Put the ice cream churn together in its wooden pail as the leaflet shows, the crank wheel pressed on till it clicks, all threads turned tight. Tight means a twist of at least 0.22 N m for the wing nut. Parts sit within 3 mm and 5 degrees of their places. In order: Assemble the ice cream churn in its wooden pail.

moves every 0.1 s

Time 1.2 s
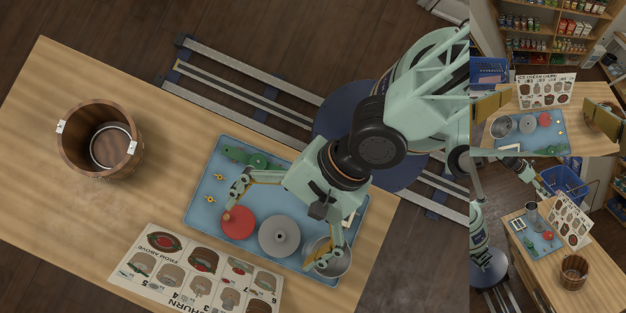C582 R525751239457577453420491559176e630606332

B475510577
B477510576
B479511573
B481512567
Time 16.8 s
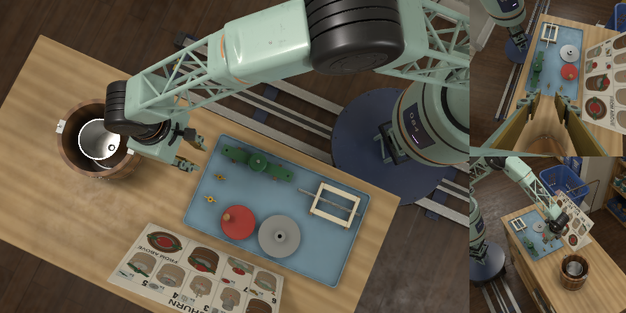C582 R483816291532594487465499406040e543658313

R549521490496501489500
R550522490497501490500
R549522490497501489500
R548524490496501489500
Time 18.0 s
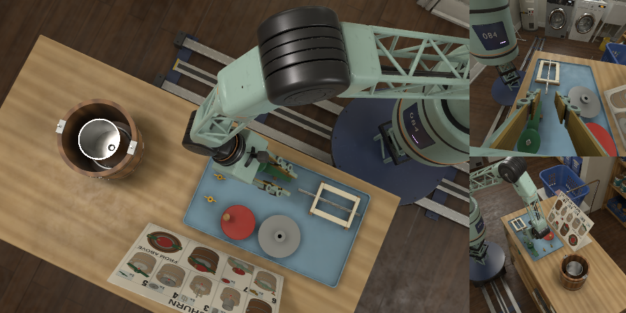C582 R541851278562573474461500408040e529675307

R521523495499501496500
R514517496
R508513497499500499500
R504506499
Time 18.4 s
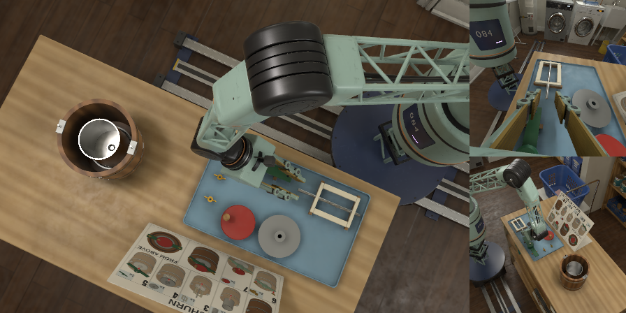C582 R547857276565571473461500408040e524683305

hold
hold
hold
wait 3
R508509497500500499500
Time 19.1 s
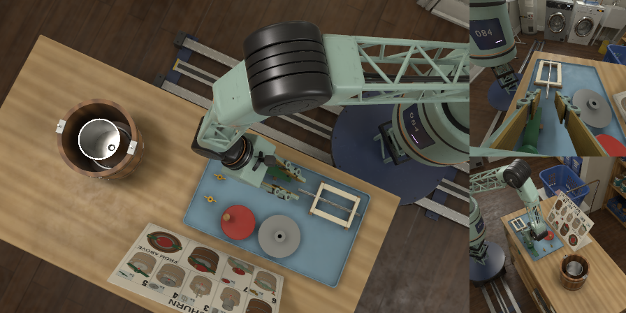C582 R547857276565571472461500408040e524683305

R515517495
R516518494
R513513495
R508508497
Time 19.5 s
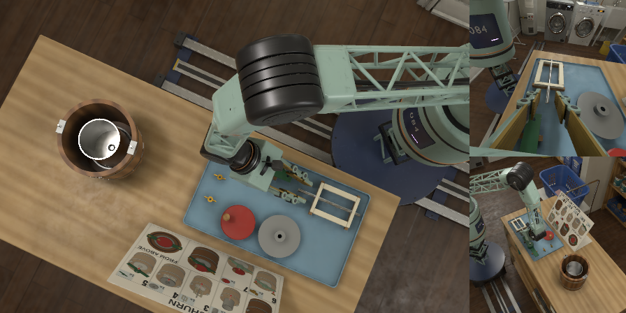C582 R553864274566570472461500408040e521689302

R504505498
hold
hold
hold
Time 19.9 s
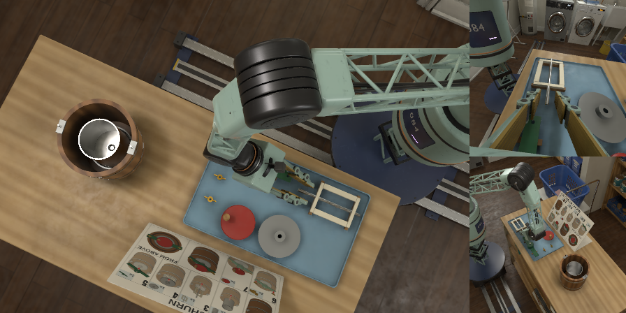C582 R554865273565571472461500408040e521690301

R500500500500500500460
hold
hold
hold
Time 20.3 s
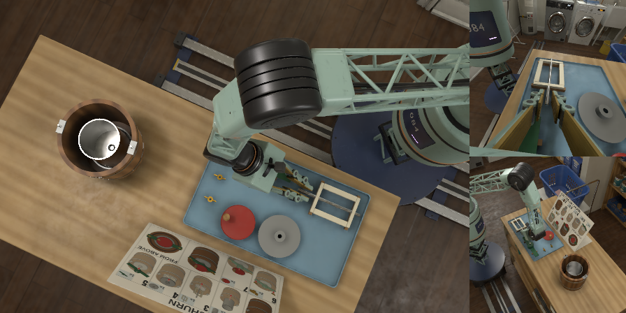C582 R554866273565571472461500408014e521690301

hold
hold
hold
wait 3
R500493500
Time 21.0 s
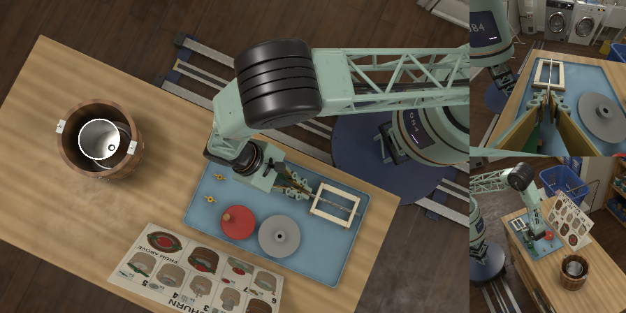C582 R554866273565571472461500408009e521690301

R500484500
R499475501499499501500
R493469502498497502500
R481463505497494505500
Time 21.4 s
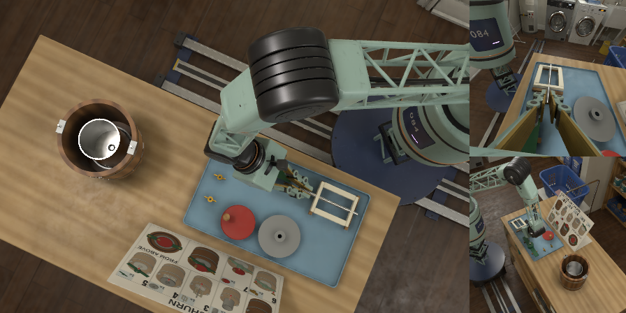C582 R553856274563572473462498407009e527679302

R469459507495491509500
R462457509494490511500
R458458510493489512500
R457460510493488513500
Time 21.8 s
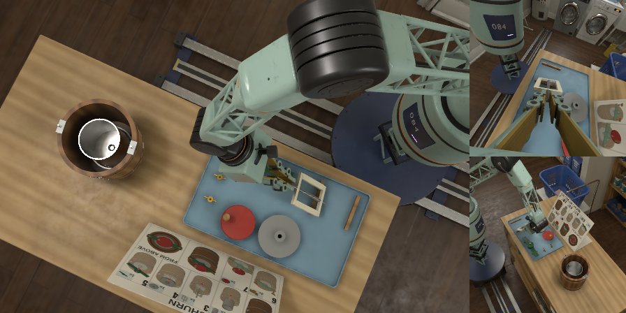C582 R537837278554581475478485404009e540661307

R455461510493488514500
R456462511493487515500
R455463511492487516500
R454463510491487516500
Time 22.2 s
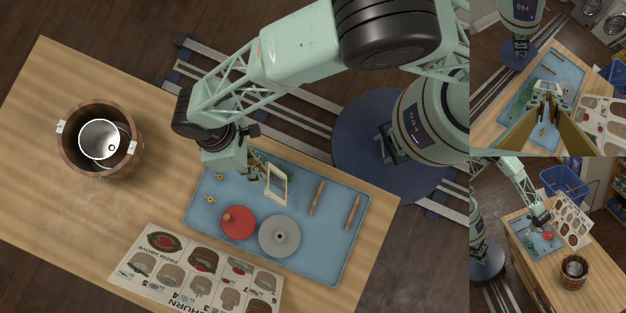C582 R518820283539589475502472404009e553648313

R453463511491487516500
R453464511492486517500
R453465511492486518500
R452465511491486518500
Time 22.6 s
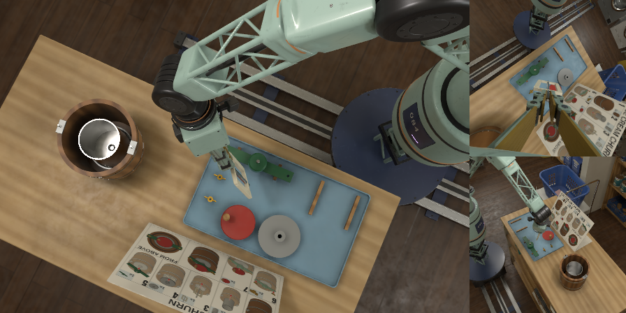C582 R497804288522593470531465412009e561640320

R451466511490487518500
R451467511491487518500
R451467511491487518500
R450467511491487518500
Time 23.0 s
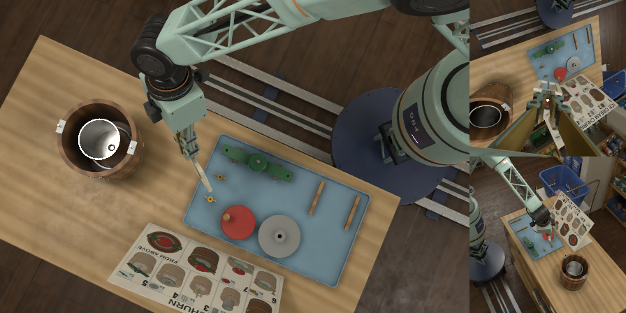C582 R476788293505592461558466426009e565637327

R449468512491487518500
R449469511490487518500
R448471512490488518500
R447473512491489517500
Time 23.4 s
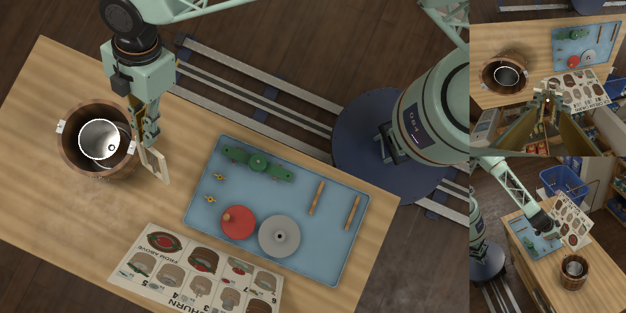C582 R454774299492586450580475445009e561640335

R446475512491489517500
R444479512491490516500
R444484512491491516500
R451494511492492514500
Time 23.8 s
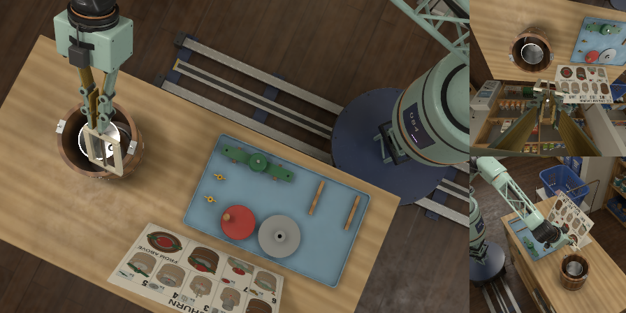C582 R430764305485578439592489463009e550650342

R460503509493494511500
R473512505495497508500
R486516502496499506500
R495514501497500505500
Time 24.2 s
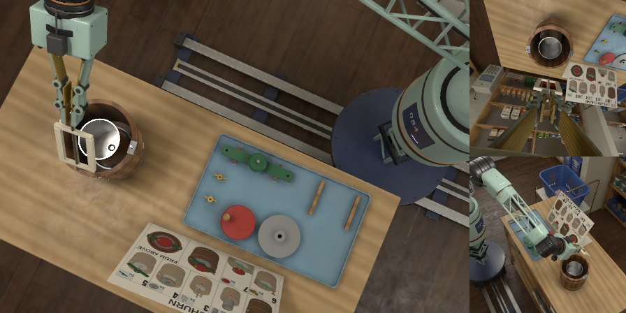C582 R418768308481571433596498471009e541661347

R499511501499500503500
hold
R500502499
hold
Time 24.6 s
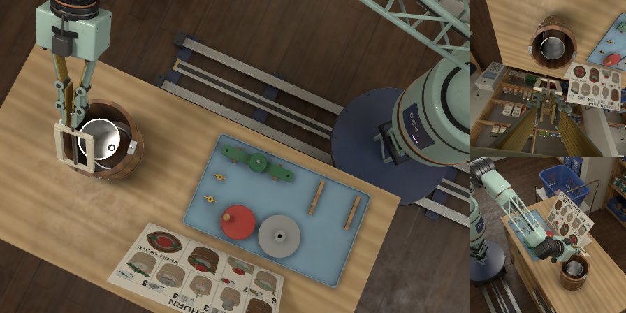C582 R417770308479571432596500471009e541661348

R500500500499500500500
hold
hold
hold
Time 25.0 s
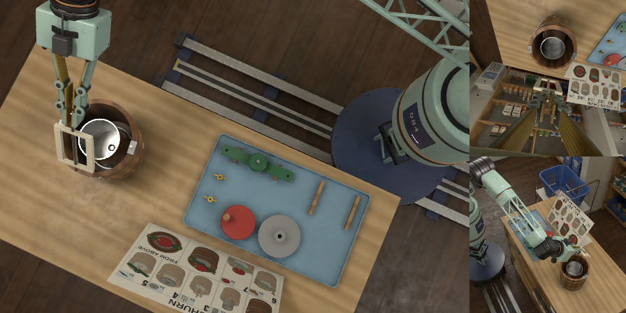C582 R417771308479570432596500471009e540661348

R500506499508499498500
R499511498515498496500
R498513496519498495500
R499513498520499496500
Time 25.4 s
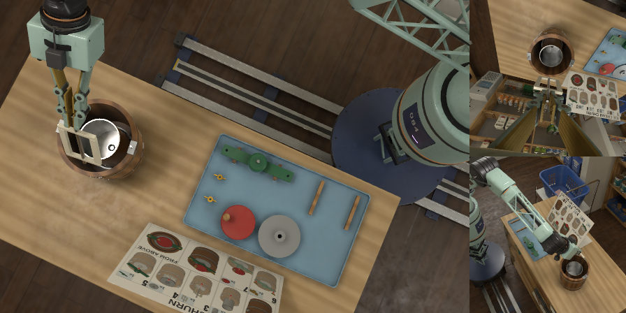C582 R417775308486582444596499474009e539662342

R499512497520499496500
R499512497520498496500
R498513498521498496500
R499516498519499496500
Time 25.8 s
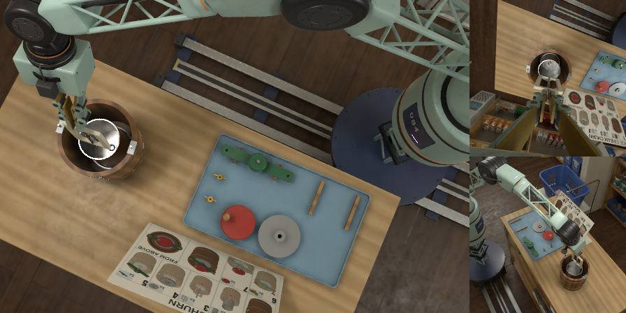C582 R417780307493595469597499476009e536665330

R499523498514499498500
R499533499507499499500
R500539500502500500500
R500540501
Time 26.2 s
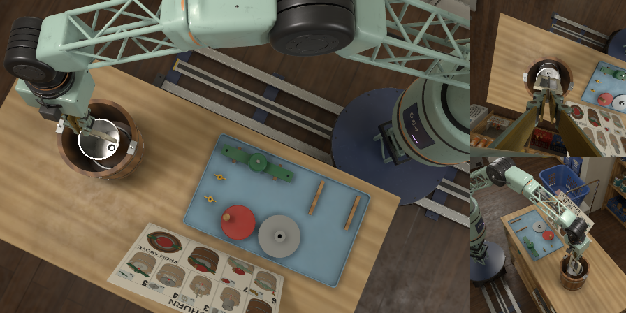C582 R416793306496598482597499477009e531671324

R500539500
R500538500
R500532500
R501524500
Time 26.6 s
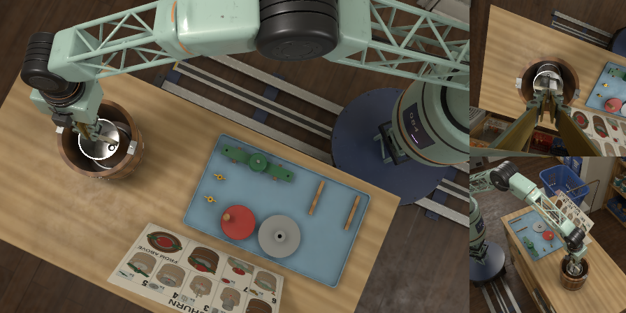C582 R416810306496598481597500477009e527677325

R500518500
R500515500
R500512500
R500513500
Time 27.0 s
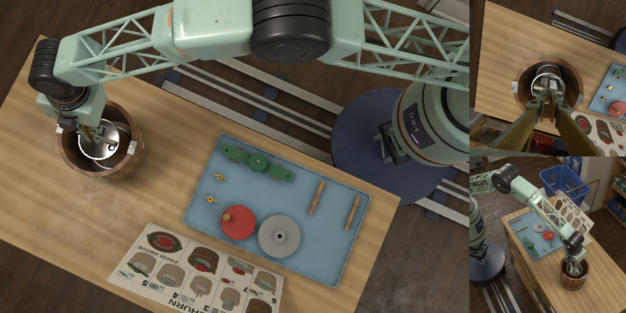C582 R416817306496598481597500477009e525680325

R500513500
R500512500
R500509500
R501507501501500500500
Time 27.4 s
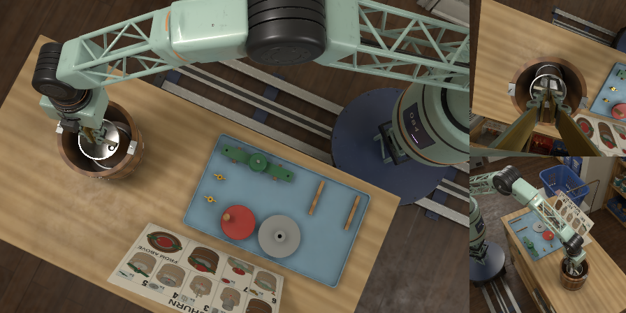C582 R416821306496598481597500477009e523682325

hold
hold
R501496500
R502485500
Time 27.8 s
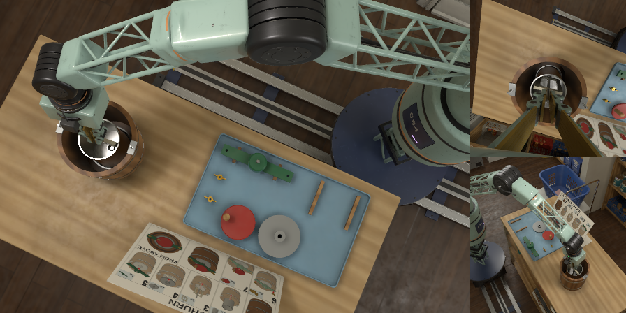C582 R416820306495598482597500477009e524681324

R502479499
R500482499
R499491499
R500495500
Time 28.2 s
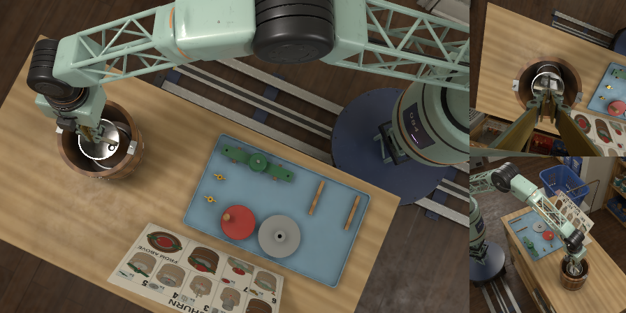C582 R417814306496598482597500477009e526678324

hold
hold
hold
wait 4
R500487500
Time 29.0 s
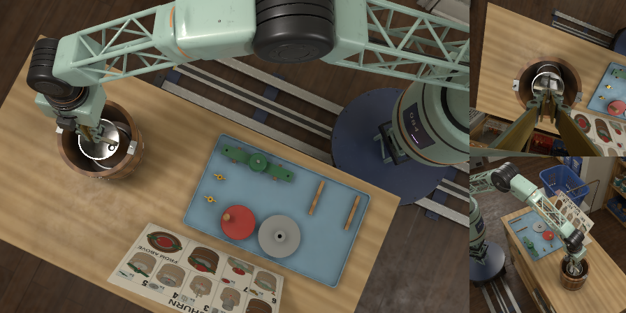C582 R416814306496598482597500477009e526678324

R500475500499499500500
R501468501498499500500
R500471501498499500500
R500471501498499500500
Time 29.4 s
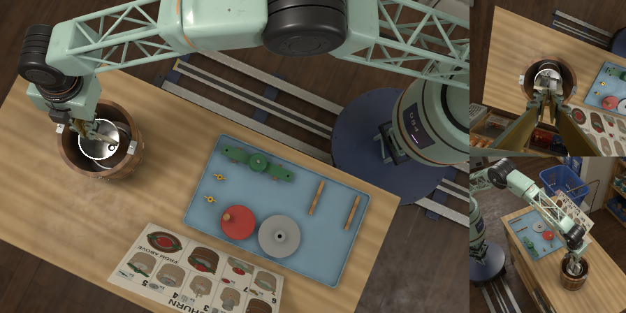C582 R416800306495598480598500478009e529673325

R500469501498499501500
R500469501498499501500
R500471500498499500500
R499479500498500500500
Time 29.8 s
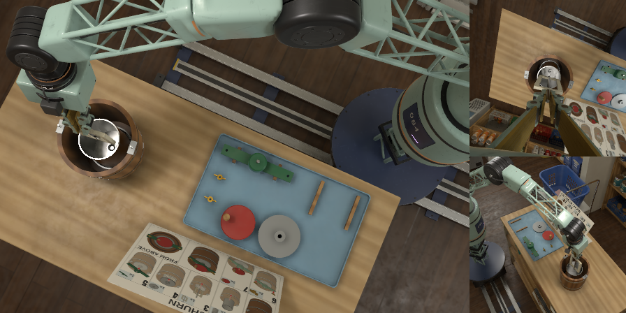C582 R416787306494597477598501479009e533668326

R499492501498500500500
R499514501
R500532500
R500541499
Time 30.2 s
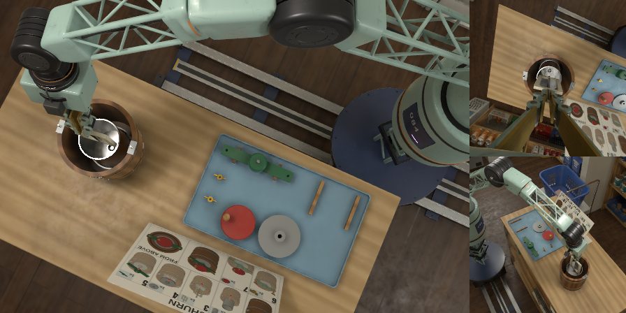C582 R416796306495597476598500479009e532670327

R501538500
R500535501
R500533500
R500525500
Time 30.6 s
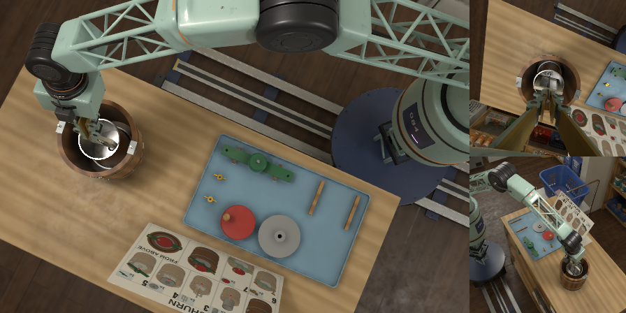C582 R416811307495597475598500479009e527676328

R501518500
R501514500
R500513500
R500512500
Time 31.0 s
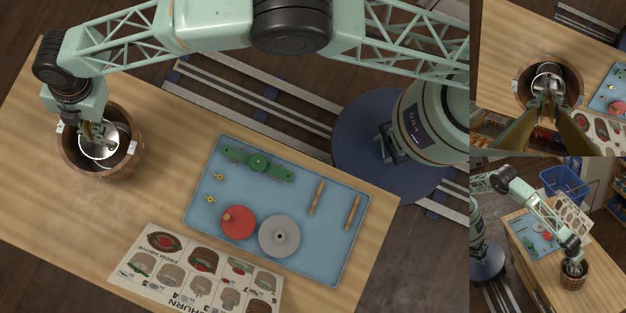C582 R416818307494597476598501479009e525679327

R500512500
R500512500
R500511501
R500507501
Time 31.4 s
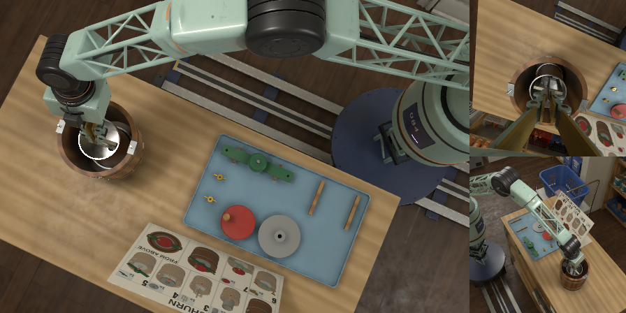C582 R416823307494597476598500479009e524681327

R500503500
hold
hold
R500500500500500500526
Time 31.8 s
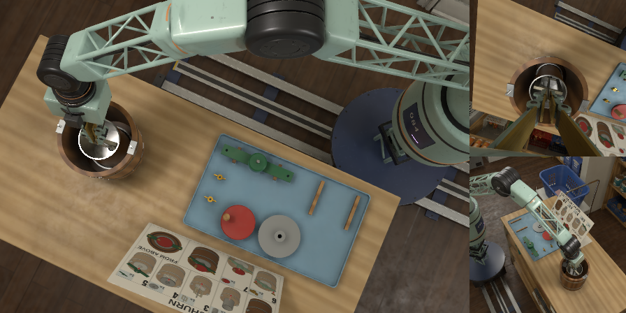C582 R416823307494597476598501479009e523682327

hold
hold
hold
hold
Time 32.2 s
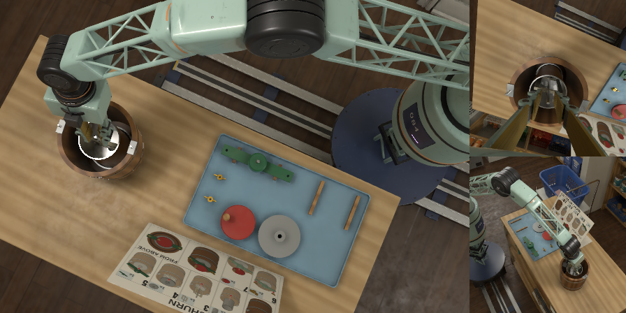C582 R416823307494597476598501479035e523682327

hold
hold
hold
hold
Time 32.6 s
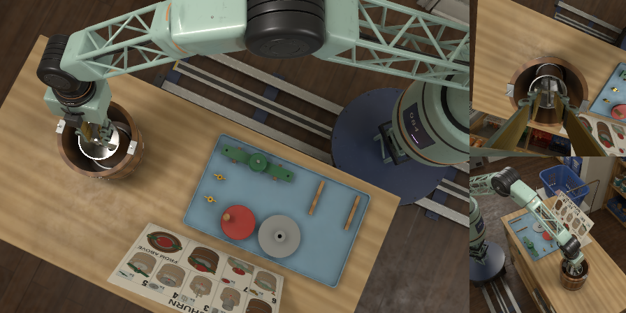C582 R416823307494597476598501479035e523682327

hold
hold
hold
hold
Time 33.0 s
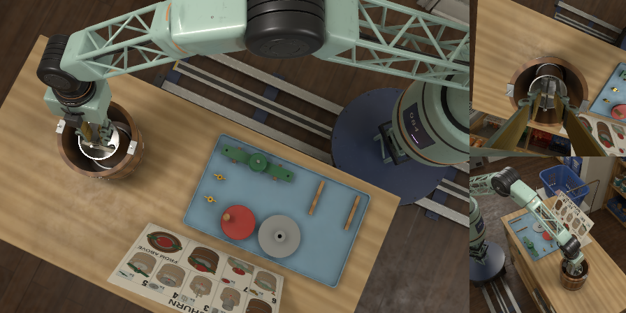C582 R416823307494597476598501479035e523682327

hold
R500493502
R501485504500500500525
R502476505
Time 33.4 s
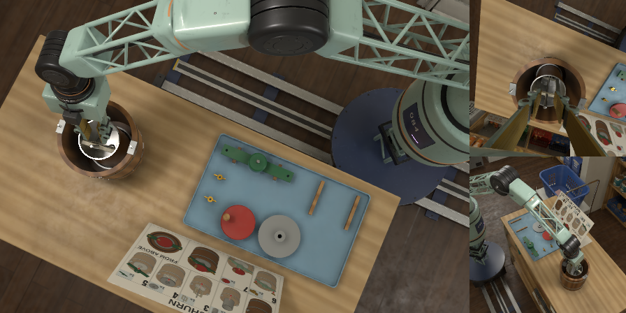C582 R417819308494597476598501479035e525680328

R503472505500501499500
R512467502500508495500
R523463497500515491500
R538471490500520488500
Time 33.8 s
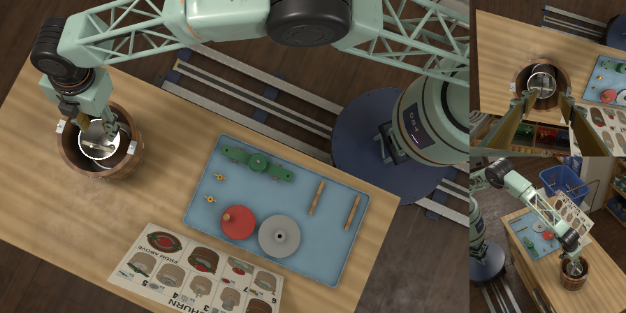C582 R424804308497597476593493464060e531671328

R550483484499523486500
R556494480499525485500
R557500479499526483500
R555506479499527482500
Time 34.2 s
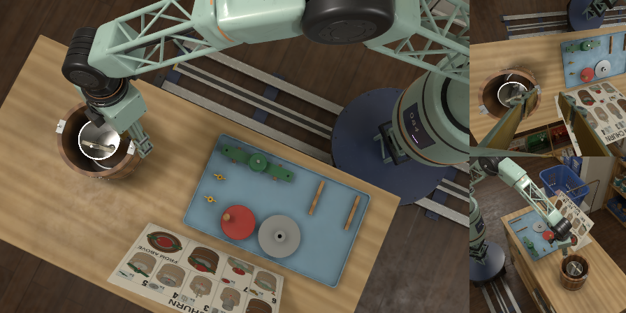C582 R448802298507596473568476431060e541658325

R553510479499527482500
R552511479498526482500
R550513479498526482500
R548515480498527482500
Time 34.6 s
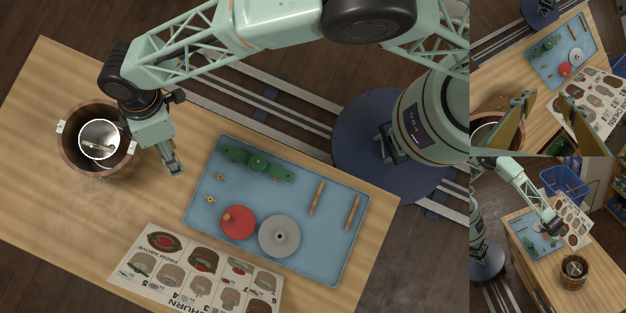C582 R470807289516593466527463411060e547653322

R547516480498527482500
R546517480498527482500
R545518480498527483500
R545519480498527483500
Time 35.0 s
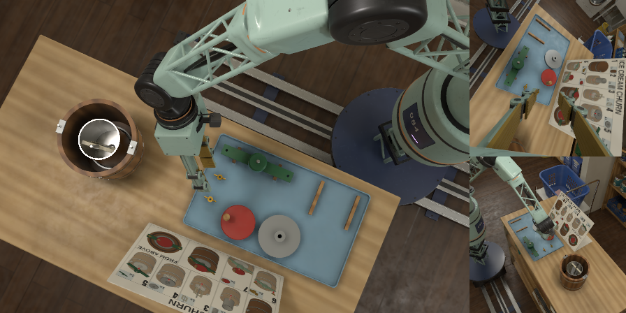C582 R490815280520587456479460411060e549651321

R545520480498527483500
R544522478498527483500
R544524478499527484500
R544526478499527484500
